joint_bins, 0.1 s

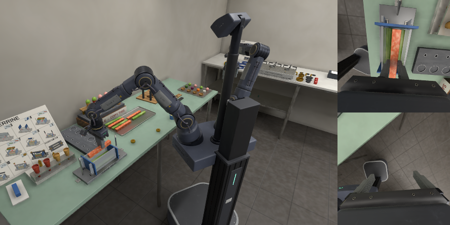R joints 7 5 -11 88 -18 81 -16, 386 -406 315, 0 0 -100, 0 -100 0, 110. L joints 77 21 4 84 -6 58 47, 182 655 132, 2 -4 -100, 88 48 0, 20. Torso joints 581. Base. Camera -797 742 888, 77 -40 -50, -44 -90 3

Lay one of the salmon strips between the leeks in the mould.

128 128 128 128 128 128 128 255 129 130 128 127 129 128 126 1 128 128 128 128
